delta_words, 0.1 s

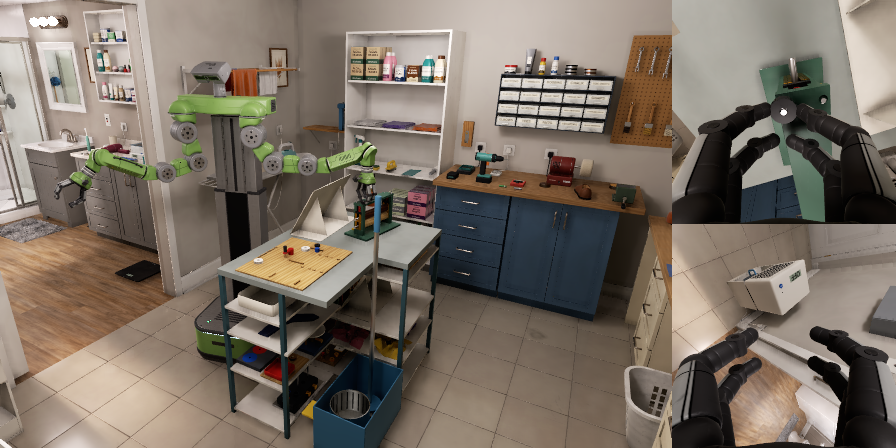R -1251 630 1961, -56 70 -44, -55 -71 -43, 53, tips 19 -34 146, 18 35 146, -18 35 146, -18 -34 146. L 160 689 2184, 0 100 0, -60 0 80, 23, tips 18 19 147, 18 -20 147, -18 -12 144, -18 10 144. Base. Camera 896, 0 35 94, 100 -1 0

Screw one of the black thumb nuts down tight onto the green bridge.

R right 0 open 1t500500500i500500500m500500500r500500500 L right 3 near 10 cw 31 close 15t500495499i500510498m500498501r500503501 B500500500
